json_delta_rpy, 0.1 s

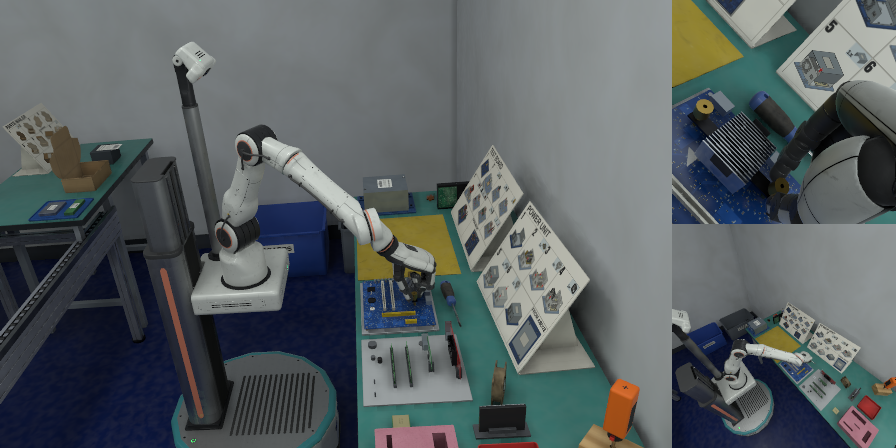R 610 -265 53, 0 -1 -100, 96 28 -1, 2, tips 16 50 177, 26 82 178, 9 64 99, -14 59 88, -31 58 79. Base. Camera 513 -1717 1048, -7 89 -46, 100 3 -9

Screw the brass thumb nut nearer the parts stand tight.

{"arm": {"grip": 0.00, "thumb": {"thumb_x": 0.0, "thumb_y": -6.0, "thumb_z": 1.6}, "index": {"index_x": -0.6, "index_y": 5.5, "index_z": 1.7}}}
